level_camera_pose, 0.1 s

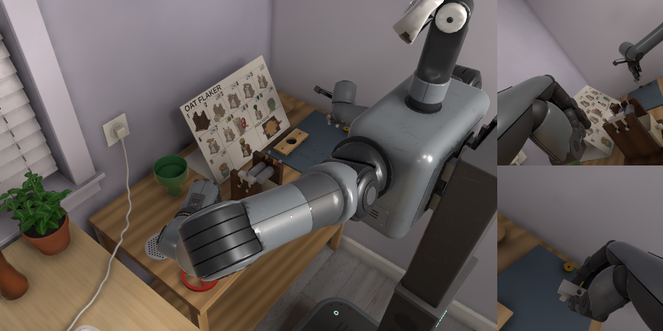R 315 978 1266, -17 98 12, 55 0 83, 13, tips 16 31 123, 25 60 125, 6 62 124, -13 42 57. L -82 830 739, 17 77 62, -19 64 -74, 0, tips 23 -44 80, 24 -48 124, 6 -44 75, -13 -40 67. Base. Camera 1090, 0 69 72, 100 0 0
R579745567483598512555500583013t500500500i500500500m500500500r500500500 L479708435517577562481564426000t500500500i500500500m500500500r500500500 B500500500

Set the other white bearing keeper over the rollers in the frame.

R577736566481598509541500591000t502514497i499492497m500495498 Lt500499500i500501500m500501500r500501499
